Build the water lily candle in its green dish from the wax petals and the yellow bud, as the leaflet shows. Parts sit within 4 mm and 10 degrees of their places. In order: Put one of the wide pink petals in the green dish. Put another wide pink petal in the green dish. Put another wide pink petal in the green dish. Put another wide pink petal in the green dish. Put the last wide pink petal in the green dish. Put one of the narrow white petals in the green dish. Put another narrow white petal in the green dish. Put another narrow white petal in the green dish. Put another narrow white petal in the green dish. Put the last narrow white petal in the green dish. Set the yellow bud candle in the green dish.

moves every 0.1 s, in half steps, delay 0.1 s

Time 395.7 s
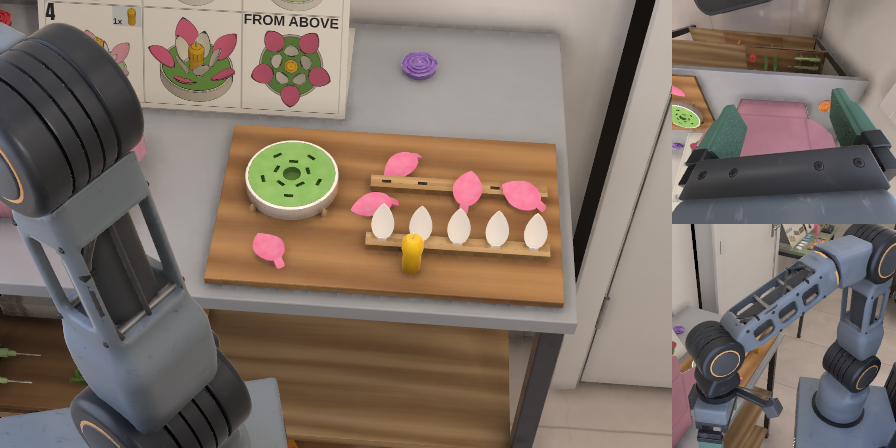C550 R387701426499600500401499483094e449624375

hold
R514498504
R535498508
R568494514
R597492521
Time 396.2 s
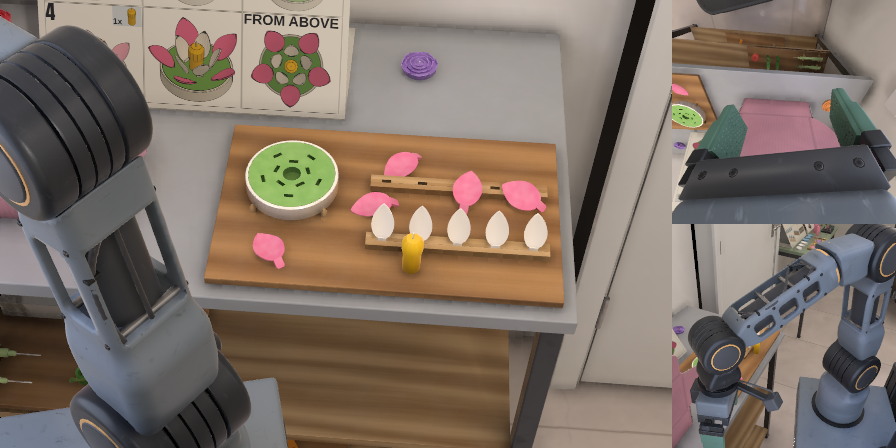C550 R390701427499600500401499483094e451624374

R618490524
R628490523499498498500
R632490521
R633490520
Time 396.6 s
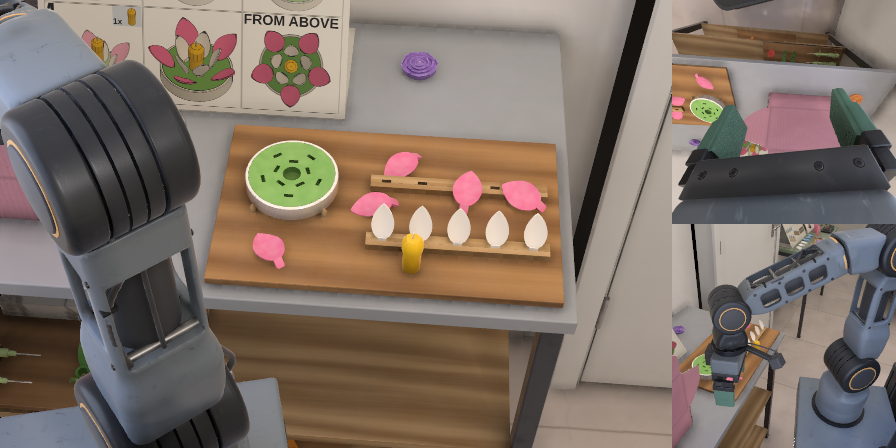C550 R416699432499600499402499483094e460623366

R633490517
R632488515
R631490514500498497500
R631490511
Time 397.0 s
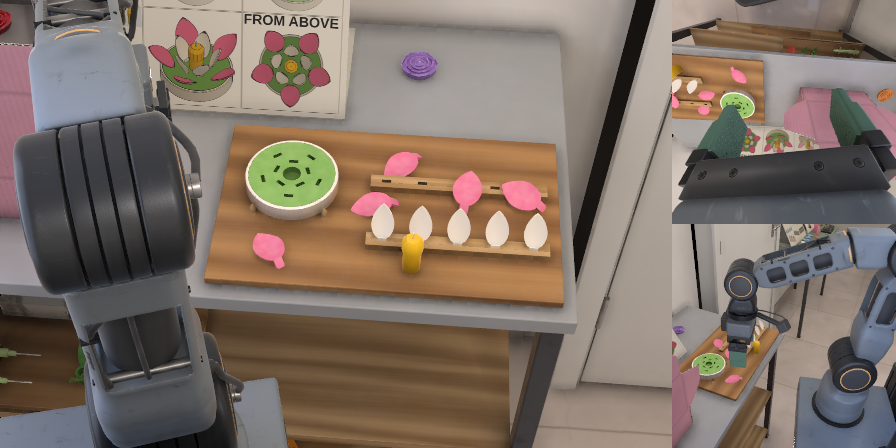C550 R440697436498600500402498483094e462624357

R630490509
R630490507
R632490505
R633490504
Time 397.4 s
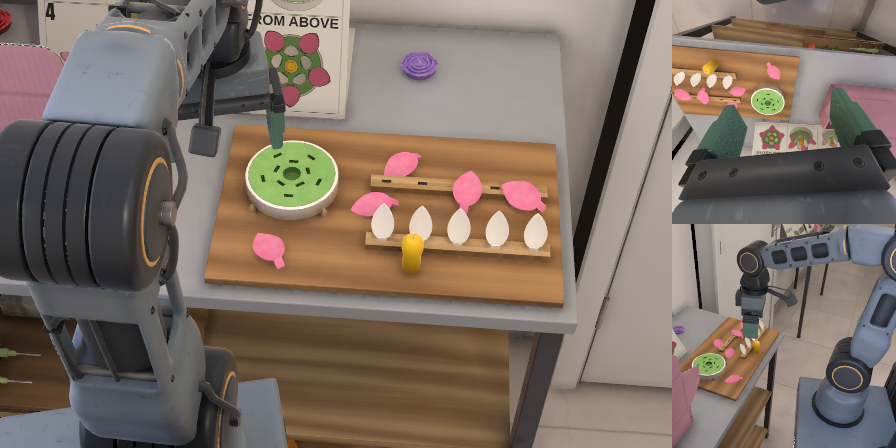C550 R470695438499600500402499482094e458624357

R623492502499498498500
R609492500
R584494501
R560496500
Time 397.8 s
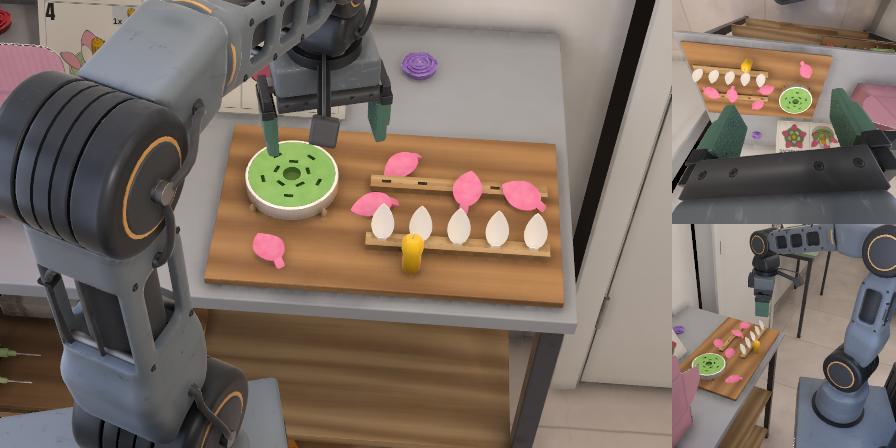C550 R492693439499600500402499481094e458623365

R534498500
R516498500
hold
hold
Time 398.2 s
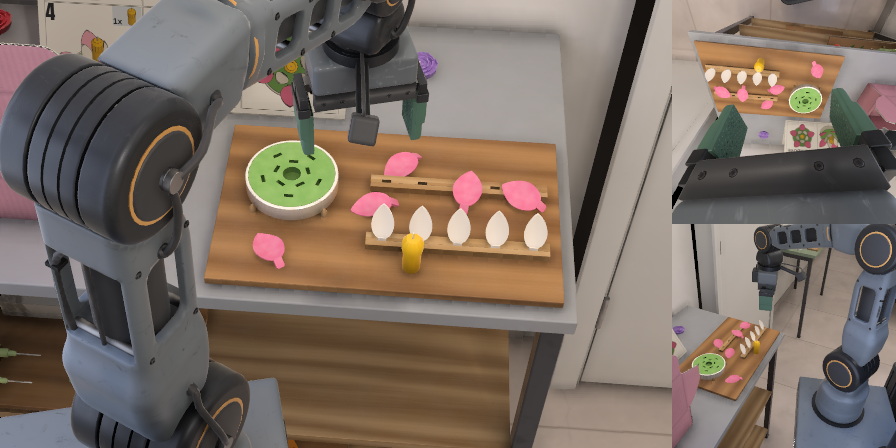C550 R501692439500600500402500481094e460623368

R497500503
R482506512500506500500
R468510524500514500460
R463516528499530498460
R466520528500548497460
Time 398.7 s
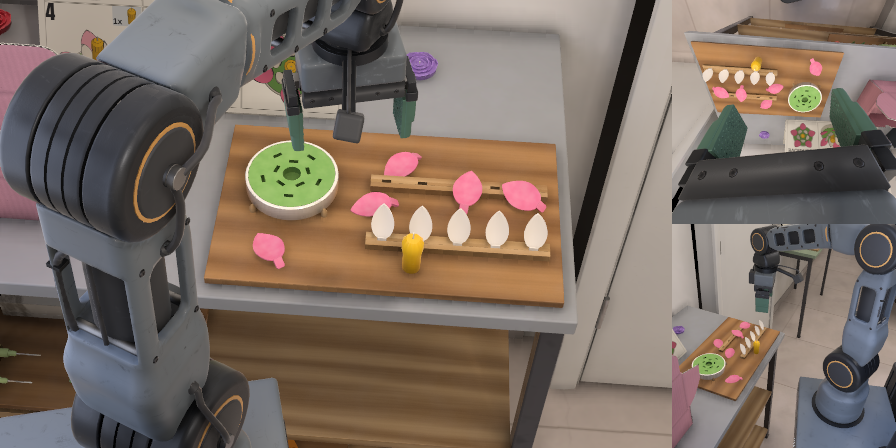C550 R497693441500600500401500485094e460623369

R469524523502564499500
R473526520502574499460
R476526518500578500466
R478526518499580498500
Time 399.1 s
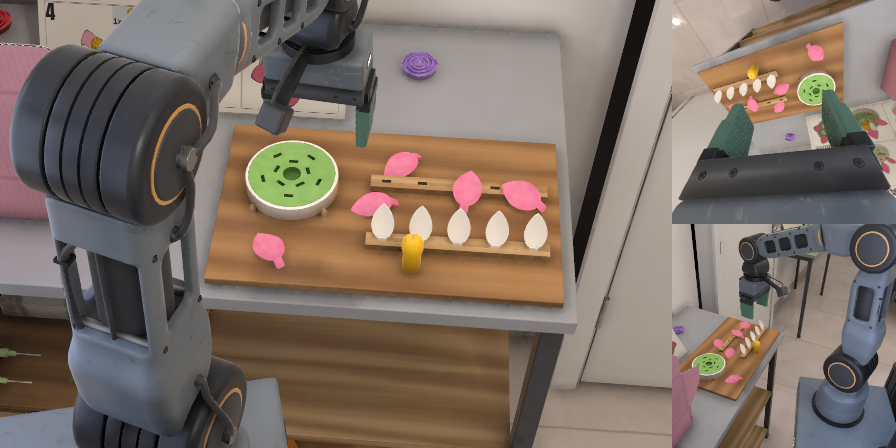C550 R491698446501600499404501528073e461623371

R480528517500580497500
R480530517502580496500
R480532514502580499500
R480532514502582499500
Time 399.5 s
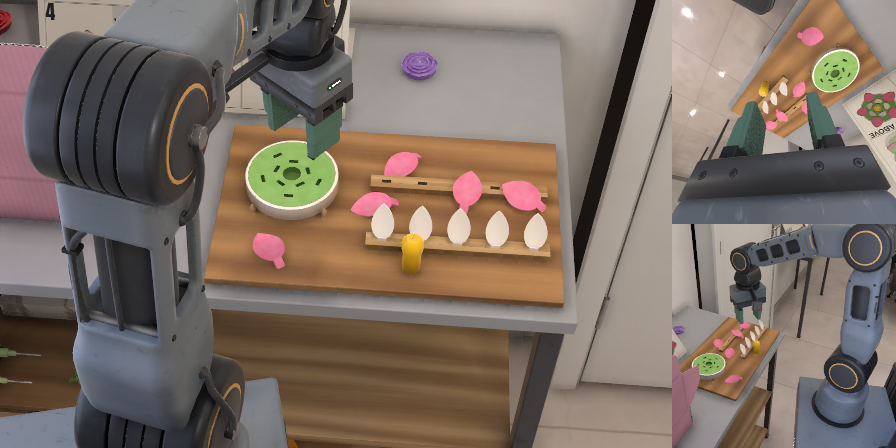C550 R486704449502600498435502576048e462623375

R483532514500582497500
R483534514502582496500
R483538514502582496500
R482542512502582496500
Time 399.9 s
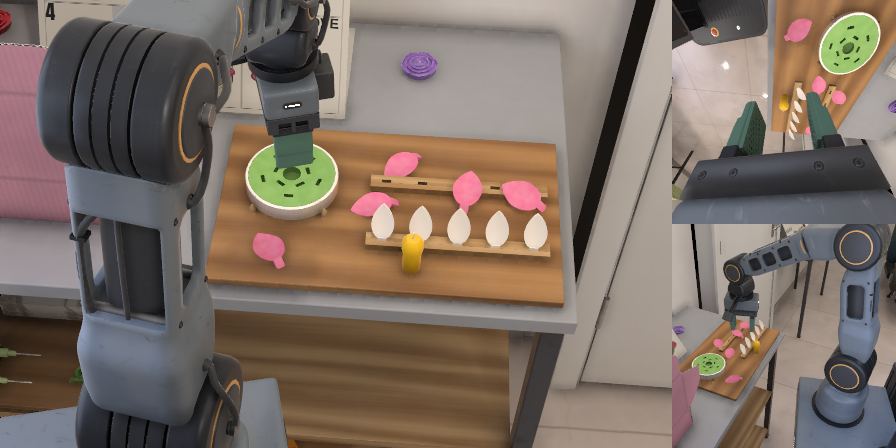C550 R483710452502600497481503598048e463624380

R482544512502582496500
R483548511503582497500
R485552513503580497500
R485560513502578496500
